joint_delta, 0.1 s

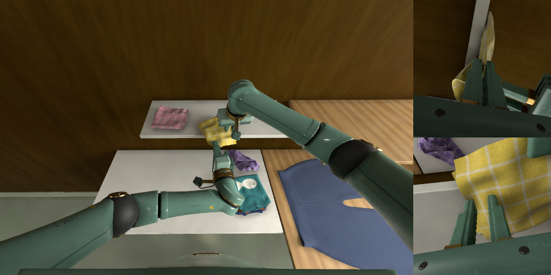R joints 60 19 -64 84 77 -105 79, 549 -90 1192, 35 4 -94, -14 99 -2, 16. L joints 39 -1 -90 73 -17 -107 45, 489 -32 1164, 99 15 0, 0 -2 100, 3. Torso joints 608. Base. Head 0 48. Camera 93 0 1645, 67 0 -74, 0 -100 0

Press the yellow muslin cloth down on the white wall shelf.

R499520487548475492490504 L509520487524498519494497 B500500500
